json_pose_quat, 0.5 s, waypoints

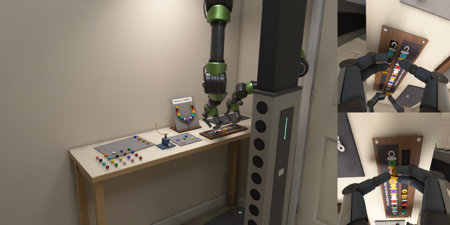R 282 -173 846, -1 -7 -100, -100 6 1, 11, tips 0 -15 129, 12 13 130, -12 15 131. L 279 18 853, -5 -14 -99, 100 7 -6, 20, tips 0 19 129, 12 -18 130, -12 -18 130. Base. Camera -921 1343 1487, 74 -61 -29, -63 -77 -1
{"right": {"position": [0.282, -0.173, 0.846], "rotation": [0.027, 0.687, -0.726, 0.019], "gripper": 0.011, "thumb": [0.000, -0.015, 0.129], "index": [0.012, 0.013, 0.130], "middle": [-0.012, 0.015, 0.131]}, "left": {"position": [0.279, 0.018, 0.853], "rotation": [0.028, 0.677, 0.732, -0.067], "gripper": 0.020, "thumb": [0.000, 0.019, 0.129], "index": [0.012, -0.018, 0.130], "middle": [-0.012, -0.018, 0.130]}, "base": [0.000, 0.000, 0.000]}

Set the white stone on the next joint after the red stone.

{"right": {"position": [0.257, -0.116, 0.832], "rotation": [0.022, 0.788, -0.615, 0.016], "gripper": 0.008, "thumb": [0.000, -0.013, 0.128], "middle": [-0.012, 0.012, 0.130]}, "left": {"position": [0.303, 0.119, 0.842], "rotation": [0.028, 0.696, 0.715, -0.064], "middle": [-0.012, -0.017, 0.130]}}
